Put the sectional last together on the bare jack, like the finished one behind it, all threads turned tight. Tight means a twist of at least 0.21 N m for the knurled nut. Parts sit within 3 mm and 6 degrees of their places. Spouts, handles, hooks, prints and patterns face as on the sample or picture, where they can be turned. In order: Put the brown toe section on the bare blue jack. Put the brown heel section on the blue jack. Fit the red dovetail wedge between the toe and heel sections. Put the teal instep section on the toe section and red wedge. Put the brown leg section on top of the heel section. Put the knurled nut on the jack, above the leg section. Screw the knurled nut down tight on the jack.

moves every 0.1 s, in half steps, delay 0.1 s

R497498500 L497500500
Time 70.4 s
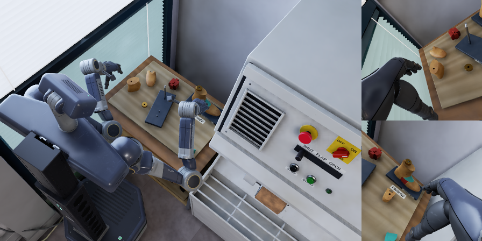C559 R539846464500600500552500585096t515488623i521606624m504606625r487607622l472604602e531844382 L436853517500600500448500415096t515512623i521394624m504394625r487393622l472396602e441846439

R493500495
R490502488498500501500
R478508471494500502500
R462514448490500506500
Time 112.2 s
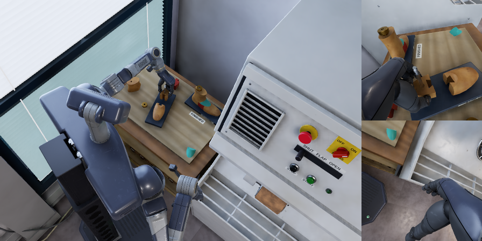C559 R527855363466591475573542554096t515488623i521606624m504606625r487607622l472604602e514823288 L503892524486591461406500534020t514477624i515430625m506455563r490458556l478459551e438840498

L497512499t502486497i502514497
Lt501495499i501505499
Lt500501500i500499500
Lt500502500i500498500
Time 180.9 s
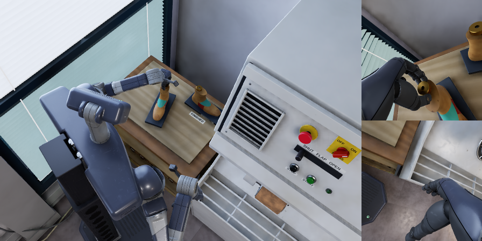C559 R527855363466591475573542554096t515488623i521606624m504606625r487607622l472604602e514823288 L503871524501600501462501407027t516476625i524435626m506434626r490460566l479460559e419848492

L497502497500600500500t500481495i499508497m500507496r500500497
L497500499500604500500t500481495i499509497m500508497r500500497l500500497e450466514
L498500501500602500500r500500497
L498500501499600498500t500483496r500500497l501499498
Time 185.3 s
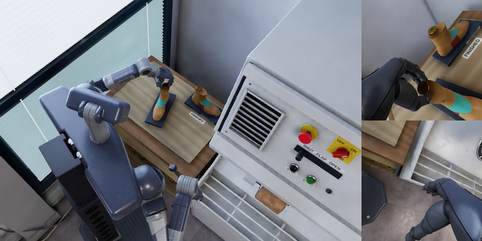C559 R527855363466591475573542554096t515488623i521606624m504606625r487607622l472604602e514823288 L503871524500600501409500458024t516474624i524436626m506435625r490460563l479461557e408844493

L498500501500600500500r500500497l500500498
L498500501500604500500
L496500501499608498500r500499497l500499498
L498500501500610500500e584442544
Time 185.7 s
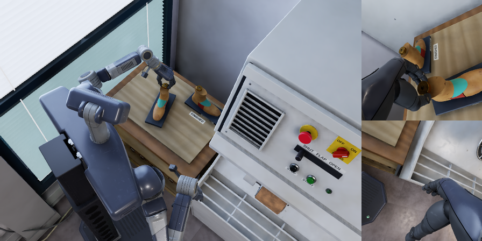C559 R527855363466591475573542554096t515488623i521606624m504606625r487607622l472604602e514823288 L503872524499600501406499533024t516474624i524436626m505435625r490460560l479460554e413836501

L498500501500610500500
L498500501500610500500r499499498l500499498
L499498503500604500500
L500498500500582500500
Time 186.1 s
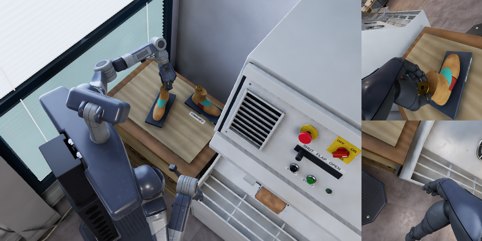C559 R527855363466591475573542554096t515488623i521606624m504606625r487607622l472604602e514823288 L503872524501600501462500592024t516474624i524435626m505435625r490459557l478459552e433824508

L500498500501554502500t499490497i499507498m500505498r500499500e561466497
Lt499498500i500502500m500501500r500500501
L500498500500498500500t500501500i500499500m500499500l500500501
L500498500500474500500t500502500i500498500m500498500
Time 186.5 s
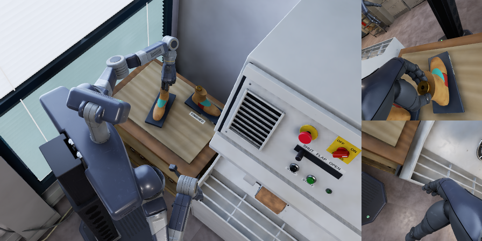C559 R527855363466591475573542554096t515488623i521606624m504606625r487607622l472604602e514823288 L503872524500600500503500600025t516474624i524434626m505434625r490458557l478458551e446817508

L498500501500452500500t500503500i500497500m500497500
L497500499499424498500t500505500i499494500m500495500l501501501
L497500499499402498500t499505500i499490499m500493500r500500502l501502503e397548492
L497498499500392500500t499504500i500493499r500501506l500501502
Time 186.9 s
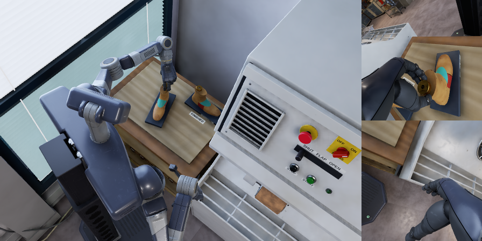C559 R527855363466591475573542554096t515488623i521606624m504606625r487607622l472604602e513823288 L503872524500600501467500594033t516478624i524430626m506430626r490458557l478459552e436823508

L497498497500392500500i500498500m501497500l501502503
L499498498499392498500r500500504l501502503e414550461
L499498498499392498500i500501500r500500502
L499498496499396498500r500500502l500500502
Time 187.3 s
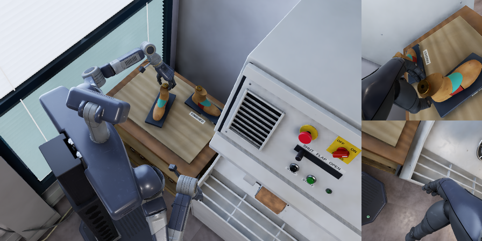C559 R527855363466591475573542554096t515488623i521606624m504606625r487607622l472604602e513823288 L503872525500600501408499539042t516482624i523424626m506425626r490459563l479462556e414834502

L501498496499400498500r500500502
L501498497500402500500
L500500500500402500500l500499501
L499500498500398500500e536528489
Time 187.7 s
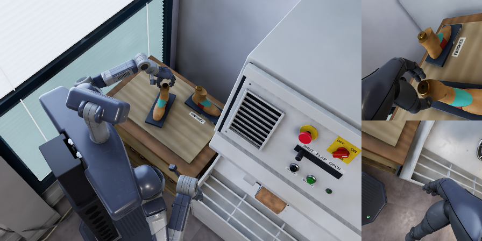C559 R527855363466591475573542554096t515488623i521606624m504606625r487607622l472604602e514823288 L503871524500600500407500463042t515482624i524425625m506425626r490459566l478462558e407842494

L499500498500396500500t500497500i500502500m500503500
L498498501500410500500t500495500i500505500m500506500l501500501
L498500501501432502500i500505500e555502506
L497500499501464502500t499496500i500505500m500506500
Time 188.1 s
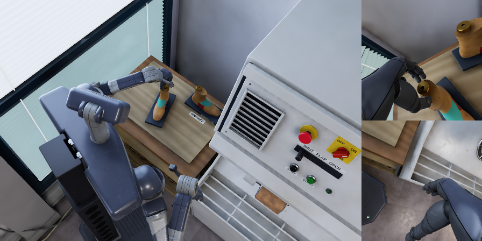C559 R527855363466591475573542554096t515488623i521606624m504606625r487607622l472604602e514823288 L503871524501600500450501414039t516480624i524426625m506427626r490459566l478461559e417848492

L497500499501494502500t499496500i500505500m500506500
L497500499498518501500t500496500i500505500m500506500
L497500499498538501500t500501500i500505500m500501500
L497500499501566502500i500505500m500500499e449490501
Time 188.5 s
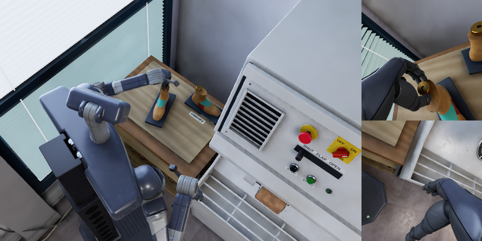C559 R527855363466591475573542554096t515488623i521606624m504606625r487607622l472604602e513823288 L503871524501600500465501406027t515476625i524433626m506434626r490459566l479461560e419847492

L497502499500594500500t500493498i500502499m500505498l500500499
L497500499500604500500t500486497i499505498m500508497r500500497l500500498
L497500497500602500500t501481495i499508497m499510497l500500497
L497500499500598500500r500500497
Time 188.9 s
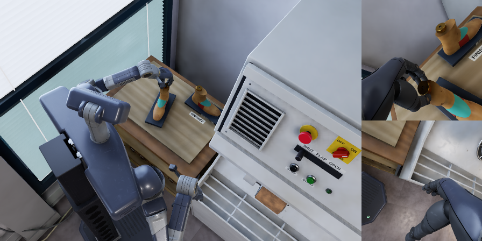C559 R527855363466591475573542554096t515488623i521606624m504606625r487607622l472604602e514823288 L503872524500600501416500445025t516475624i524434625m507435625r490459565l479461559e408843493

L497498499499598498500t501484496i499509498r500500497l501499497
L497498499500602500500t500484496r500500497
L497500499500606500500r500500497l501499498
L498500501498608501500r500499497l500500498e575450543
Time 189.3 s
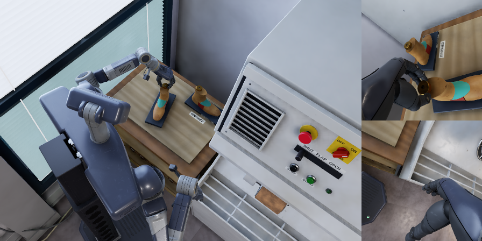C559 R527855363466591475573542554096t515488623i521606624m504606625r487607622l472604602e514823288 L503872524500600501402500518024t516473624i524434625m506435625r490459561l479460555e410836500

L498500501498608501500
L497500499500608500500r500499497l500500498
L497500499501610502500
L500498500501600502500e609442507
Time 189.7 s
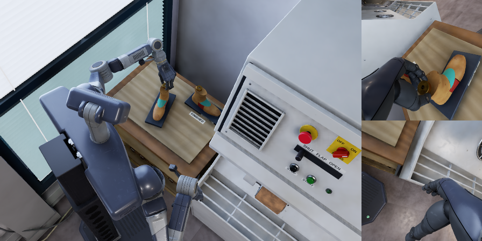C559 R527855363466591475573542554096t515488623i521606624m504606625r487607622l472604602e514823288 L503872524501600500447500585024t516473624i524435625m506435625r490459558l479460553e428825507

L500498500500576500500m500510496r500499499l500499499
L497498499502550499500
L497498499502522499500
Lt499487497i498508498m500508497r499499499l500499500
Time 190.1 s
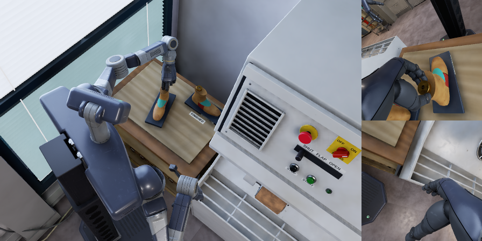C559 R527855363466591475573542554096t515488623i521606624m504606625r487607622l472604602e513823288 L503872524501600500503500600024t516474624i524435626m506435625r490458556l478459551e446816508

Lt499489497i499506498m501507497
Li499506498
Lt499494499i500503499m500504499
L498498501500496500500t500499500i500501500m499501500
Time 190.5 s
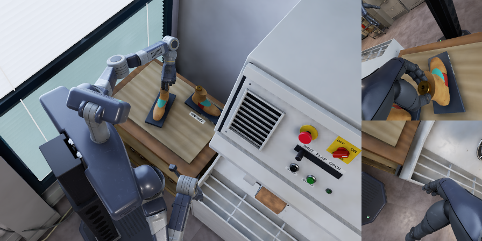C559 R527855363466591475573542554096t515488623i521606624m504606625r487607622l472604602e513823288 L503872524501600500505500600025t516474624i524435625m507435625r490457556l478458551e447816508

L498498501500484500500t500501500i500499500m499499500
L497500499500468500500t500502500i500498500m499498500
L497500499500446500500t500504500i499497500m500497500
L497500499500418500500t500506500i499492500m500492500r500501502l500501501e415536501
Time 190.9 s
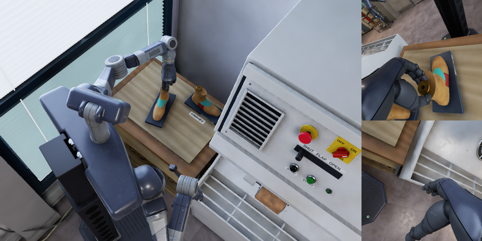C559 R527855363466591475573542554096t515488623i521606624m504606625r487607622l472604602e513823288 L503872524500600500493500600028t515476624i524433626m506433626r490457556l478458551e443818508

L497500499500400500500i500492500r500500504l501502505
L497498499499394498500i500495500r500501504l500501503
L499498498499392498500i500499500m501498499r501503504l501502503e402548470
L499498496499390498500r500502504l501502503
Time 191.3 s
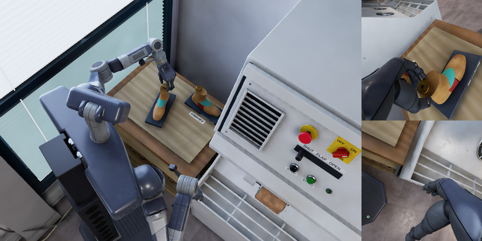C559 R527855363466591475573542554096t515488623i521606624m504606625r487607622l472604602e513823288 L503872525500600501429499571042t515481624i524424626m506425626r490458560l478460555e422828506

L499498496499394498500r500502504
L501498497499398498500r500500502e462554454
L501498497500400500500r500500502l500500502
L499498498500402500500
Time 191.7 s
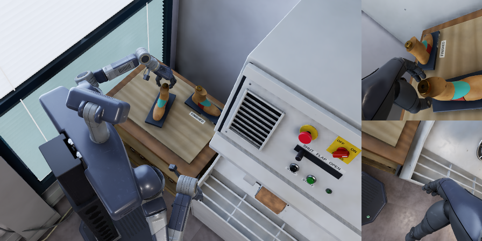C559 R527855363466591475573542554096t515488623i521606624m504606625r487607622l472604602e514823288 L503872524500600500400500497043t515482624i524425626m507424625r490460564l479462557e407838497

L499498498500406500500t500495500i500505500m500504500r500500502l500499502
L499500498500420500500i500506500
L500500500500440500500t500495500i500506500m500504500
L498500501500470500500t500496500i500506500m500504500
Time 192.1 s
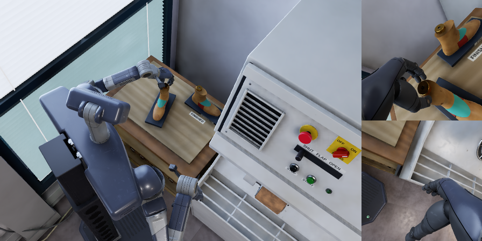C559 R527855363466591475573542554096t515488623i521606624m504606625r487607622l472604602e514823288 L503871524501600500425501434036t515478624i524429626m507427625r490460566l478461560e410846492

L497500499500500500500t500496500i500506500m500504500
L497500499501524502500t499500500i500506500m500504500
L497500499501542502500t500501500i500501500m500504501
L497500499500566500500i500501499m500505500
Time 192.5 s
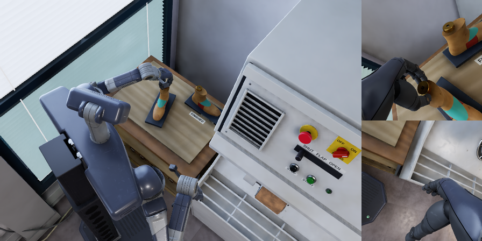C559 R527855363466591475573542554096t515488623i521606624m504606625r487607622l472604602e514823288 L503872524500600500429501430028t515476625i524434626m507432625r490460566l478461560e411847491

L497502499500588500500t500496499i500505499m500501499
L497500499500598500500t500489498i499508498m500503498r500499498l501500498
L496500499500600500500t501483496i498511497m499506497r500500497l501500497
L496500501500602500500t501482495i498511497m499508497r500500497
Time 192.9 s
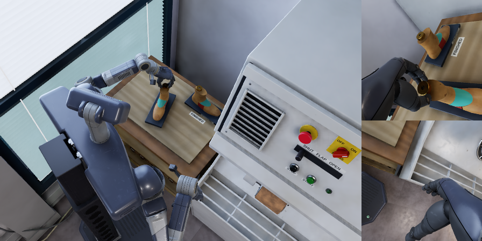C559 R527855363466591475573542554096t515488623i521606624m504606625r487607622l472604602e514823288 L503872524500600501403500474027t516476624i524435626m507434625r490460566l478461560e407840495

L498500501500606500500r500500497l501500497e557450545
L498500501500610500500i498512497r500500497
L498498501500610500500r500500497l500500498
L498498501498610501500t500484496r500500497l500500498
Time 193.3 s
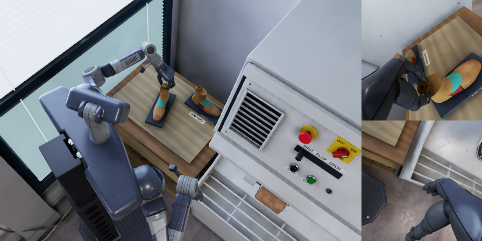C559 R527855363466591475573542554096t515488623i521606624m504606625r487607622l472604602e514823288 L503872524500600501420499560025t516474624i524435626m506434625r490460562l479461556e419830504

L500500500500610500500
L500498500500594500500m500507498r500499497l500499498e600446506
L500498500500572500500t500485496l500500498
L500498500500542500500t500492498i499505498m500503499r500500499l500500499
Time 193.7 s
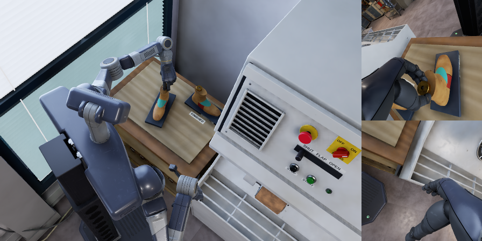C559 R527855363466591475573542554096t515488623i521606624m504606625r487607622l472604602e514823288 L503872524501600500485500599025t516474624i524435626m506434625r490460558l479460553e441819508

L500498500500512500500t501500500i500499500m500500499r500501502l500500501
L500498500502488499500t500501500i500498500m500498500l500500502
L500498500502468499500t500503500i500498500m500497500
L497500499500440500500t499504500i500497500m500497500
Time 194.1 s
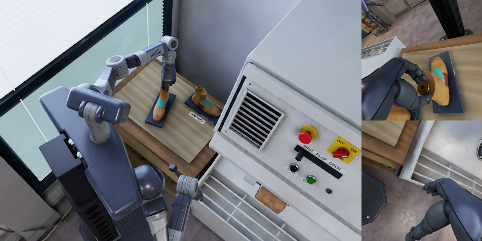C559 R527855363466591475573542554096t515488623i521606624m504606625r487607622l472604602e513823288 L503872524501600500499500600028t516475624i524433626m506432625r491460559l478460553e445817508

L497500499500412500500t499507500i499490499m500493500r500500502l500500501e410540498
L497500499500398500500t499504500i500492499m500495500l501501503
L497498497499394498500i500496499r500500502l501501504
L497498499499392498500m500499500r500500502l500500504e405550466
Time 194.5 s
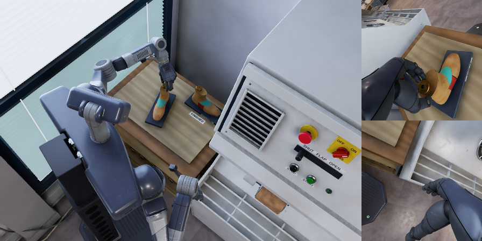C559 R527855363466591475573542554096t515488623i521606624m504606625r487607622l472604602e513823288 L503872525500600501451499587039t516481624i523426626m506427625r491461561l478460555e427826507

L499498498499392498500r500500502l500500502
L501498496497396499500r500500502l500500501
L501498496499402498500r500500502l500500501e454530468
L499498498499406498500
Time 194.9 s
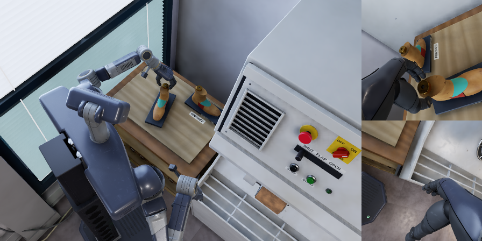C559 R527855363466591475573542554096t515488623i521606624m504606625r487607622l472604602e513823288 L503872524500600500401500513042t515482624i524424625m506425625r491461564l479461559e409836499

L499498498499408498500r499499501
L499500498500410500500t500496500i500503500m500504500r499499501
L499500498500422500500t500495500i500504500
L500498500500442500500t500495500m500504500r500500501
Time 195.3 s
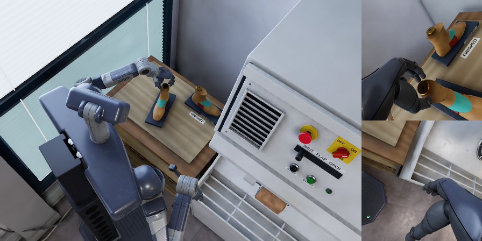C559 R527855363466591475573542554096t515488623i521606624m504606625r487607622l472604602e514823288 L503872524501600500416501446040t515481624i524425625m506426625r490460565l478461560e407843493

L498500501500470500500t500496500i500504500m500504500
L497500499501498502500t500496500i500504500m500504500e500494506
L497500499501524502500t500501500i500504500m500504500
L498500501500542500500i500504500m500504500
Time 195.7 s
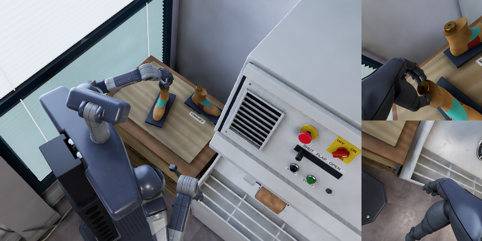C559 R527855363466591475573542554096t515488623i521606624m504606625r487607622l472604602e514823288 L503872524501600501432501427030t515475624i524430625m506432625r490460566l478461560e410845493

L498500501498564501500i500504500m500499500
L497500499498584501500i500504500
L497500499500592500500t500496500i500501500m500502500
L497498499500594500500t500489498i499503499m500506499r500499498l501500498
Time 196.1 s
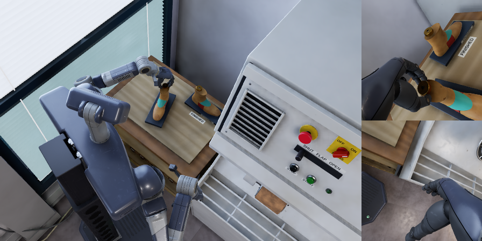C559 R527855363466591475573542554096t515488623i521606624m504606625r487607622l472604602e514823288 L503872524500600500406500466029t515477624i524434625m506432625r490460566l478461560e406840495

L497500497500598500500t501483496i499507498m500509497r500500497
L499500498500602500500t501484496i499508498r500500497l501500497
L499498498500606500500t501484496i499510498m500509497r500500497e574454539
L499498496500608500500r500500497l501500497
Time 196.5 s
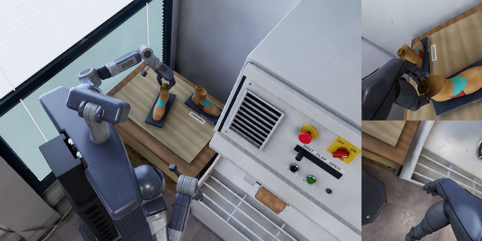C559 R527855363466591475573542554096t515488623i521606624m504606625r487607622l472604602e514823288 L503872524499600500408499539025t515474624i523433625m506434625r490460563l479461557e413832502

L497500497500608500500r500500497
L497500499500608500500t501485496i499508497r500500497l500500498e610446516
L497498499500598500500t501489497i500506498m500506498r500499497l500500498
L497498499500576500500l500499498
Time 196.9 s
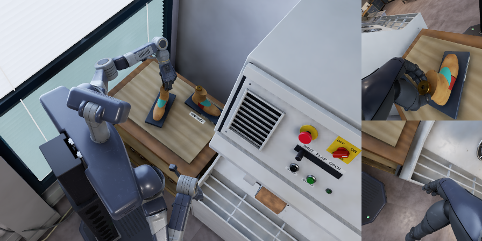C559 R527855363466591475573542554096t515488623i521606624m504606625r487607622l472604602e513823288 L503872524500600500457500590025t515474624i523434626m506435625r490460560l479461555e435821509

L497498499500548500500r500499498l500499498
L496498499502522499500
hold
Lr499499499l500499499
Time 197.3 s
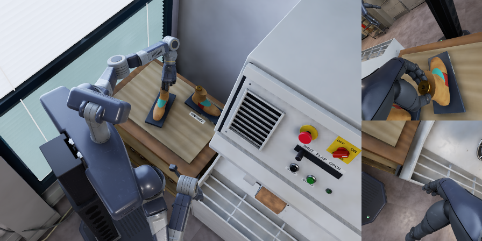C559 R527855363466591475573542554096t515488623i521606624m504606625r487607622l472604602e513823288 L503872524501600500506500600025t516474624i524434625m506435625r490459557l479460552e447816508

Lt500486497i499507499
L498498501500498500500t500492498i499504499m500504499r500499500
L498498501500494500500t500499500i500501500m500501500r501501501l500501501
L496498499500484500500t500502500i500499500m500499500
L496498499500468500500t500503500i500498500m500498500e468510505
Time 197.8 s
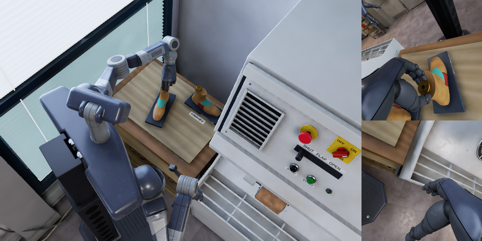C559 R527855363466591475573542554096t515488623i521606624m504606625r487607622l472604602e513823288 L503872524500600500504500600026t515475624i524433625m506434626r490458557l478459551e447816508

L498500501500446500500t501504500i500496500m500497500
L498500501500418500500t500506500i500493500m500492499r500500501l501500501e415534501
L497500499500400500500t500504500r500501502l500500503
L497498497499394498500r499500504l500501503
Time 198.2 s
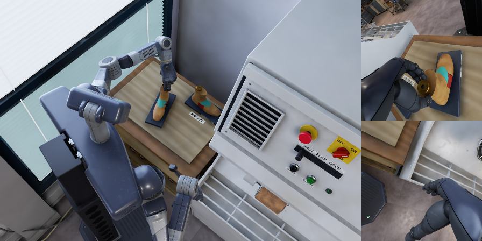C559 R527855363466591475573542554096t515488623i521606624m504606625r487607622l472604602e513823288 L503872525500600501463499593036t515480624i524429626m506429626r491459558l478460552e434821509

L499498496499392498500m500499500r499500504e400548470
L499498498499392498500r500500503l501500502
L499498498499396498500r500500502l501500502
L501498496499400498500r500500502e460550455
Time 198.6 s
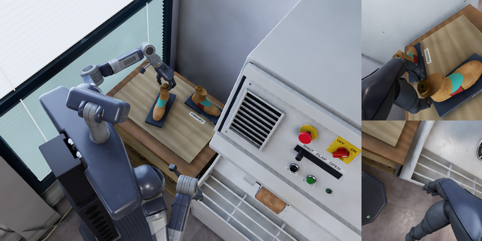C559 R527855363466591475573542554096t515488623i521606624m504606625r487607622l472604602e514823288 L503872525500600501407500536042t515482624i524425626m506425625r490460562l478461556e412832503

L501498496500402500500r500500502l500500502
L499498498500402500500r500500502
L500500500500406500500t500496500i500505500m500504500r500500502l500500502
L500500500500420500500t500495500i500506500
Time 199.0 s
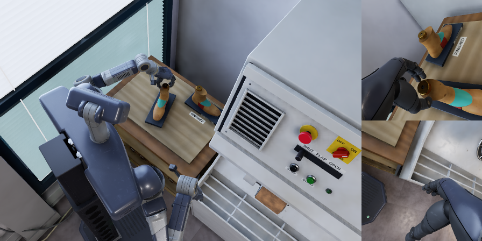C559 R527855363466591475573542554096t515488623i521606624m504606625r487607622l472604602e513823288 L503872524500600500404500471042t515482624i524425626m506425625r490460564l479461558e406841494

L499500498500440500500t500495500i500506500m500505500
L497500499500470500500t500496500i500506500m500504500
L498500501500500500500t500496500i500506500m500504500
L497498499500524500500t500496500i500506500m500504500
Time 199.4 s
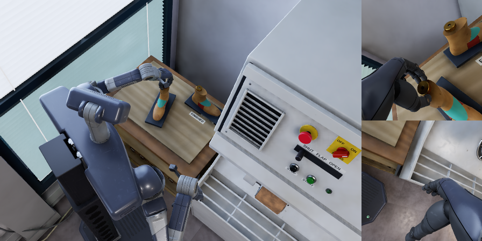C559 R527855363466591475573542554096t515488623i521606624m504606625r487607622l472604602e513823288 L503872524501600500433501425030t515476624i524433626m506430625r490460566l478461559e411846492

L497498499501542502500t500501500i499501499m500504500
L497500499501566502500i499500499m500505500
L497500499500588500500t500492498i499507498m500502499
L497500499500598500500t501479495i499513497m500507497r500500497l501500498
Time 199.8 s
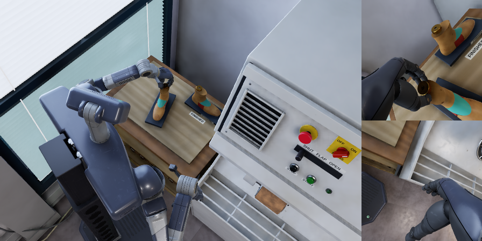C559 R527855363466591475573542554096t515488623i521606624m504606625r487607622l472604602e513823288 L503872524500600501413500450028t516477625i524434626m506434625r490460566l478461559e407843493

L497500499500596500500t502470490i498518495m499512494
L497498499499580498500t503469489i497519494m499514494r500500497l501500497
L499498498499560498500r500500497e526474525
L499498498500532500500r500500497l501500498
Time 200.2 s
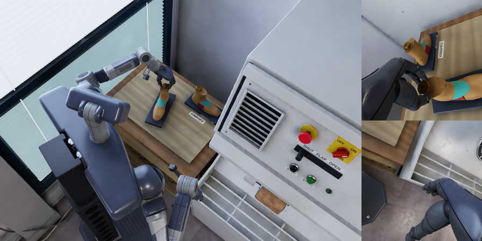C559 R527855363466591475573542554096t515488623i521606624m504606625r487607622l472604602e513823288 L503872524500600501401500517023t515473624i525435626m506435624r490460563l479461557e409836499

L497498499500510500500t503472490i497517494m500511496r500500497l500500498
Lt502478493i497514495m500508497r500500497l500500498
Ll500500498
Lr500499497l500499498
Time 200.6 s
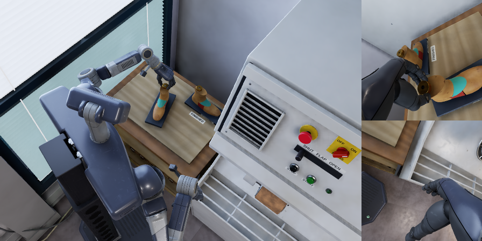C559 R527855363466591475573542554096t515488623i521606624m504606625r487607622l472604602e513823288 L503872524501600500405500531023t515473624i524435626m506435625r490460559l479461554e411834501

hold
L498498501
Lr499499499l500499499
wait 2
L498498501500524500500i498515495r500498499l500499499
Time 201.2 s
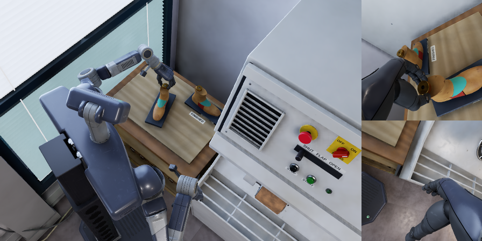C559 R527855363466591475573542554096t515488623i521606624m504606625r487607622l472604602e513823288 L503872524501600500405500531023t515473624i524435626m506435625r490459556l478459551e411834501

L496498499500546500500t503477493i497516495
L497498499500552500500t503474491i497518494m500511496
L497498499501552502500t503471489i497519493m500512495
L497498499500550500500t503470489i497520493m500513495
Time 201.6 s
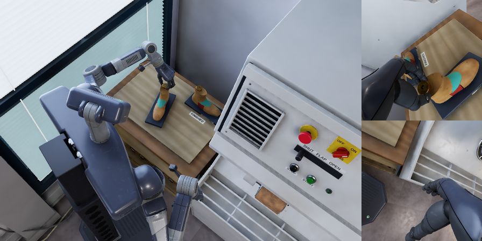C559 R527855363466591475573542554096t515488623i521606624m504606625r487607622l472604602e513823288 L503872524500600500420500560023t516473624i524435626m506435625r490457556l478458551e417831504

L497498499500546500500
L497498499500542500500t502473490i497519493m500511495e540472515
L496498499502540499500t502479493i498516495m500508497
L496498499503534501500t502477493i497517495m500509497
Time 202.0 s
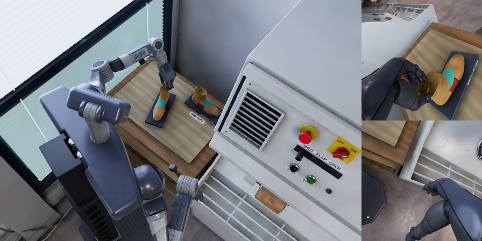C559 R527855363466591475573542554096t515488623i521606624m504606625r487607622l472604602e513823288 L503872524501600500445500583023t516473624i524435626m506435625r490457556l478458551e426826507

L497498499501526502500t502474491i497518494m500511496
L497498499500516500500t502471490i497520493m500512495
Lt502470489i497521493m500512495
L496498499
